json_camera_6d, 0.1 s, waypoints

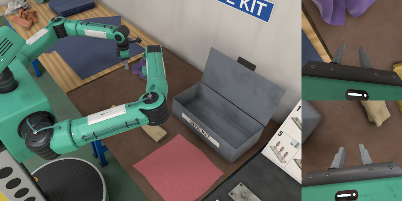R 15 -73 1315, 1 70 71, -99 8 -7, 37. L -142 -207 1473, 5 68 73, 17 72 -68, 37. Base. Camera 1012, -2 -70 -71
{"right": {"position": [0.015, -0.073, 1.315], "rotation": [0.113, 0.705, -0.700, -0.994, 0.085, -0.074], "gripper": 0.037}, "left": {"position": [-0.142, -0.207, 1.473], "rotation": [0.983, -0.164, 0.078, 0.173, 0.716, -0.676], "gripper": 0.037}, "base": [0.000, 0.000, 0.000]}

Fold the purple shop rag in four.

{"right": {"position": [0.015, -0.091, 1.348], "rotation": [-0.160, 0.703, -0.693, -0.987, -0.107, 0.119], "gripper": 0.037}, "left": {"position": [-0.130, -0.222, 1.506], "rotation": [0.974, -0.211, 0.084, 0.212, 0.720, -0.661], "gripper": 0.037}, "base": [0.000, 0.000, 0.000]}
